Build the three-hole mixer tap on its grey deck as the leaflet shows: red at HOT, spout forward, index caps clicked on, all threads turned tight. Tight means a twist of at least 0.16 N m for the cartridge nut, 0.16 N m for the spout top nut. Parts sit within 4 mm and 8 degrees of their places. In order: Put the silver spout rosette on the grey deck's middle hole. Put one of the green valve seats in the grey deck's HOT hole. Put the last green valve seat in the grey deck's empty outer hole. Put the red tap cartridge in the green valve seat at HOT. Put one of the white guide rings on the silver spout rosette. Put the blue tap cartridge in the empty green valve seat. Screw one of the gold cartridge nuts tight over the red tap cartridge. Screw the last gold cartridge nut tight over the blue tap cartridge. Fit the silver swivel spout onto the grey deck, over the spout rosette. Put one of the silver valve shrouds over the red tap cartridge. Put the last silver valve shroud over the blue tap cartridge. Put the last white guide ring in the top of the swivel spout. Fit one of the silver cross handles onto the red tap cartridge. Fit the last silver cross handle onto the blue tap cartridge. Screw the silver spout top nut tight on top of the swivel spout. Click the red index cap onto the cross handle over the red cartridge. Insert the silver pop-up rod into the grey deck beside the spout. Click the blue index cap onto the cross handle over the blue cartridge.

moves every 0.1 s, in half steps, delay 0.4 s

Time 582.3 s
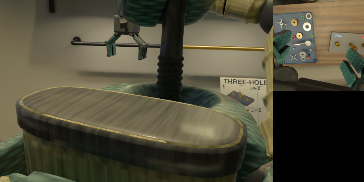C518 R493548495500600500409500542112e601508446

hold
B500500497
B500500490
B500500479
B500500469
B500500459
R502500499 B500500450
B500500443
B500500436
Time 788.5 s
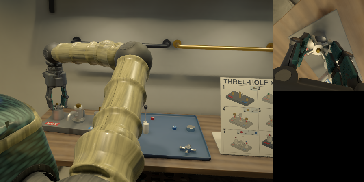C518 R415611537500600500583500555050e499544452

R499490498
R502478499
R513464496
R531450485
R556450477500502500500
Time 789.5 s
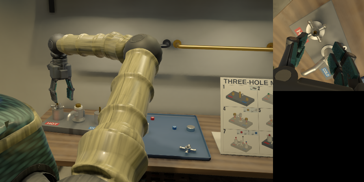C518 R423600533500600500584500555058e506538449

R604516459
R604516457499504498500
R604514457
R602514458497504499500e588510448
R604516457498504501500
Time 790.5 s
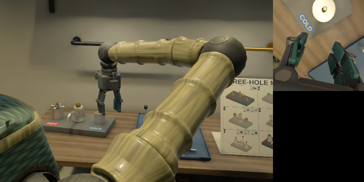C518 R478606511500600501587500549058e557535425

R602514458498504501500e564520432
R602514458e561522429
R600514458499502498500e556520429
R602514458499504498500e552520428
R603514460499504498503
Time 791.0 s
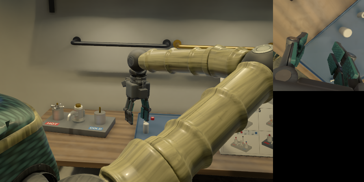C518 R507610499499600500589501546058e577538406

R602514458500504500503
R596514460500504500500
R591518463
R569522473497502499500
R537526486
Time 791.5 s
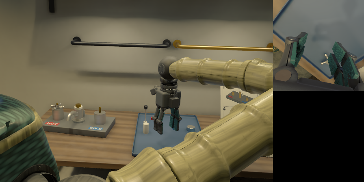C518 R535614488500600501590500544061e593544386

R511520496
R500508500
R497500499
hold
hold
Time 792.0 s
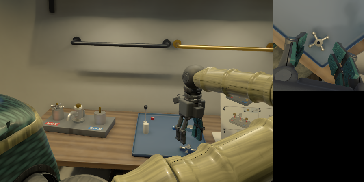C518 R553620480499600500591501542061e601549371

hold
R496500501
R496498501
R496498501
hold
hold
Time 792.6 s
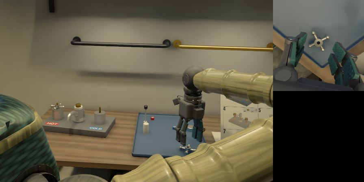C518 R553621480500600500591500542061e601549371

hold
R502512499
R502526499e504518501
R500538500
R500540500
R497530499
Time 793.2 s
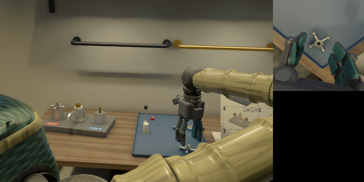C518 R553621480500600500591500542061e601549372

R497516499
hold
hold
hold
R500500500500500500460
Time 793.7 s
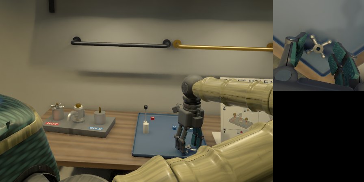C518 R553629480500600499591500542061e602553373

R500500500500500500460
R498500501500500500460
R498498501500500500490
R498492501500500500490
R498482501502500499490
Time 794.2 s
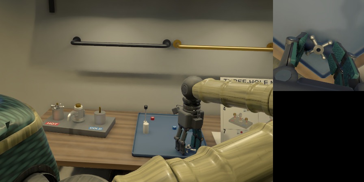C518 R553630480500600500591500542052e602553373

R489466504
R472450511500498500500
R451444523
R432452531497496499500
R422462537500496500500
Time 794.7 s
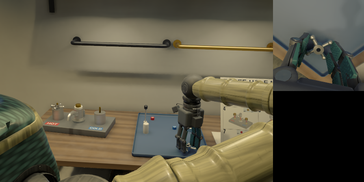C518 R553628480500600500591500542050e602552372

R414470539500496500500e464484564
R408474541500496500500e459484568
R406478542500496500500
R403476545500494500500
R407476544
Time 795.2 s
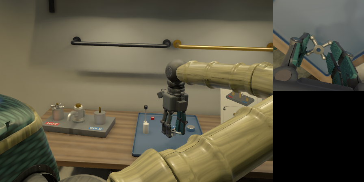C518 R537615488500600500590500545050e595545382

R404478542503496501500
R404476542503494501500
R404476542e439488564
R406476542500496500500e437492563
R407478544500494500500
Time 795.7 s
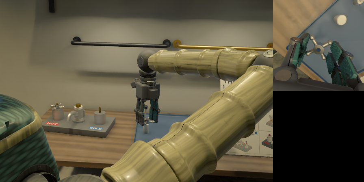C518 R511609500500600499588500548050e582539401

R409478543
R411478538503496501500
R419480535503496501500
R436484530500496500500
R458490518
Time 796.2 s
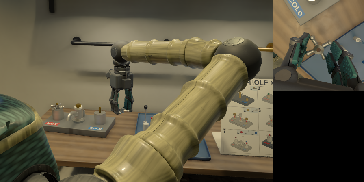C518 R486603512500600499585500553050e564535419

R478494509
R491496503
hold
hold
hold
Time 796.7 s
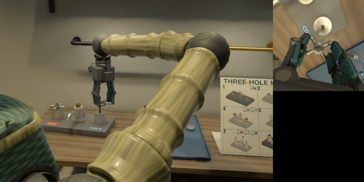C518 R468599519500600499584500555050e548533430

hold
R495504510
R489508523
R480516534
R478520537
R485520524
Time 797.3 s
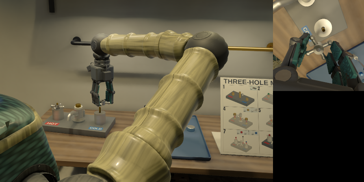C518 R468599520500600500584500555050e547533431

R496516508
R500512500
R500510500
hold
R498502501
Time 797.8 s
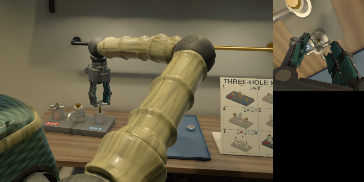C518 R464603527500600499584500555050e541536436

hold
R499498498
R501500497
R502506499
R500514500
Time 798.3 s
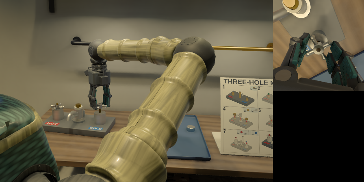C518 R464606527500600499584500555050e541537436

R500520500
R499522498
R499518498
R500512500
hold
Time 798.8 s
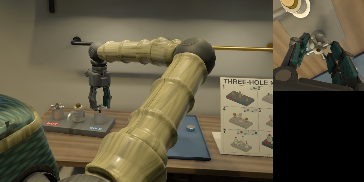C518 R464608527500600500584500555050e541538437

hold
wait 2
R500502500500500500510
R500502500500500500508
hold
hold
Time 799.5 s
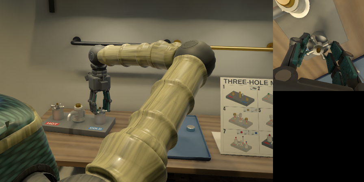C518 R464611527500600500584500555050e541540437

R499492498
R500480500
R508462499500498500500
R523446499500494500500
R544444500502490499500
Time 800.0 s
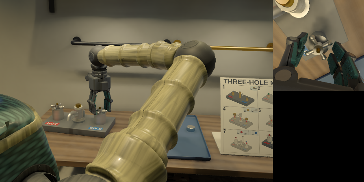C518 R464611527500600500584500555058e541540437

R566456501500488500500
R582472500500484500497
R590488499500482500500
R597500499500480500500
R601510500500480500500
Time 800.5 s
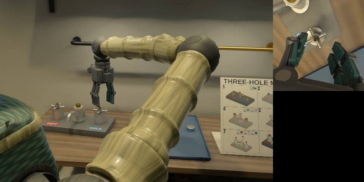C518 R469601527500600500581500558058e544536434

R605516499499480498497e555526469
R607520498499480498500
R606522501500480500500
R604522501500480500500
R606522501499478498497
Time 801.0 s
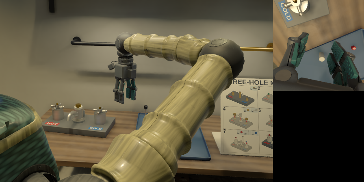C518 R494598527500600500570500571055e558537425

R605524499499478498500
R605524499500480500500
R605522499500480500500
R605522499501480497497
R605524499501480497500
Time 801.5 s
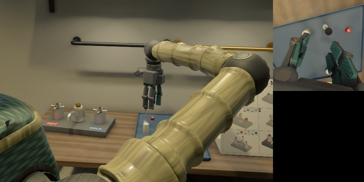C518 R523604527500600500554500584049e571545417

R593530501500480500500
R580540501500484500500
R552544499499490498500
R525538500
R504522501502498499500
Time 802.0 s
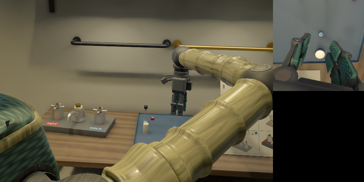C518 R552611526500600500537500593046e580551410

hold
hold
hold
R498500501
hold
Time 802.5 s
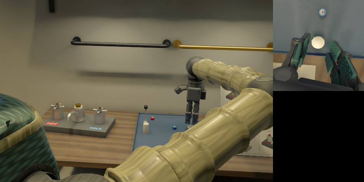C518 R565621527500600500529500596046e583556408

R496502501
R496510499
R497520497
R499530498e504520501
R500534500
R500526500
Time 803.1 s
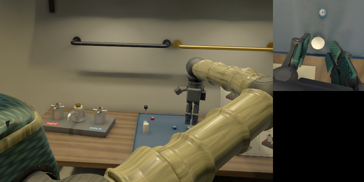C518 R565621527500600500529500596046e583557408

R499514498
hold
hold
hold
R498498501500500500460
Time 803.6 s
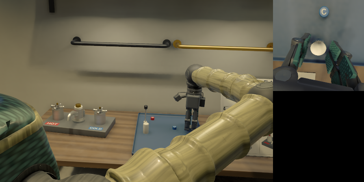C518 R565629526500600500529500596046e584560408

R498498501500500500460
R500500500500500500460
R500500500500500500490
R499494498500500500490
R497482499500500500490
R494460500500498500500
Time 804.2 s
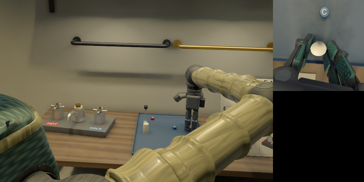C518 R565629526500600500529500596034e584561408

R486440503499494498500
R473430502499486498500
R460432505500478500500
R447440505500472500500
R435448507500466500500
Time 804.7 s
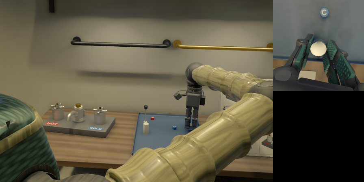C518 R564625526499600500528500596033e583559408

R422456507500458500500
R414464507500454500500
R410470509500452500500
R404476511500450500500
R402480509498448501500
